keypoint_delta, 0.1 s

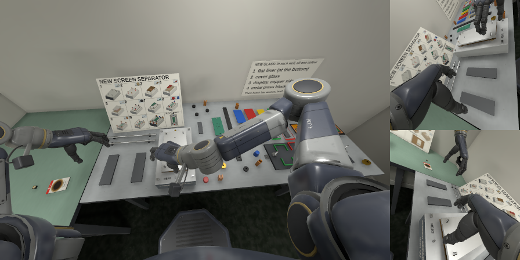R -116 477 209, -20 98 9, -86 -22 46, 86, tips 15 -4 125, 23 97 125, 7 97 125, -10 40 66, -21 39 60. L -393 448 247, 0 100 0, -69 0 -72, 86, tips 15 4 125, 23 -97 126, 7 -97 125, -10 -40 66, -22 -39 60. Base. Head -6 52. Camera 621, 0 78 62, 100 0 0

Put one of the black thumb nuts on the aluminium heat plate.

R501493500504502498496500502t499500500i500500500m500500500r500501500l500500499 L500500500503500503497500497t500500500i500500500m500501500r500500500l500500500 B500500500
